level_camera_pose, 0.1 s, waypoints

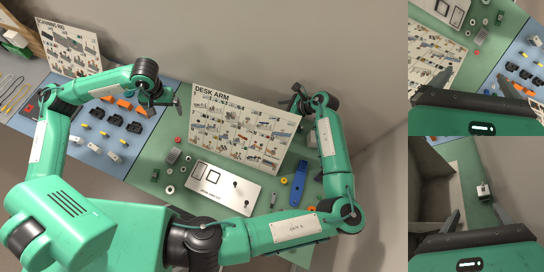R 217 857 508, -61 72 34, 48 0 87, 80. L -227 699 438, 0 100 0, -99 0 11, 110. Base. Camera 968, -10 90 42, 99 11 0
R554714377439572534548500587080 L443675360500600500401500511110 B500500500

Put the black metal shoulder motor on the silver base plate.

R551719379433562540551500586080 B500500501
